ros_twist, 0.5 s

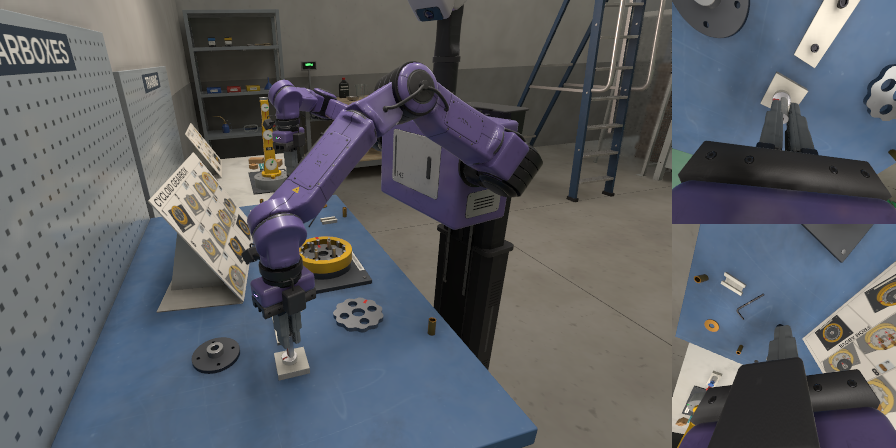R 380 -260 203, 0 0 -100, 82 57 0, 0. L 587 272 67, 0 0 -100, -99 -16 0, 10. Base. Camera 725 785 514, -38 -83 -41, -90 43 -3

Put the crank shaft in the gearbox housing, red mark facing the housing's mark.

right_twist: {linear: {x: 0.000, y: 0.000, z: 0.000}, angular: {x: 0.00, y: 0.00, z: 0.00}}
right_gripper: {position: 0.003}
left_twist: {linear: {x: 0.000, y: -0.054, z: 0.168}, angular: {x: 0.00, y: 0.00, z: 0.00}}
left_gripper: {position: 0.000}
cmd_vel: {linear: {x: 0.000, y: 0.000}, angular: {z: 0.000}}
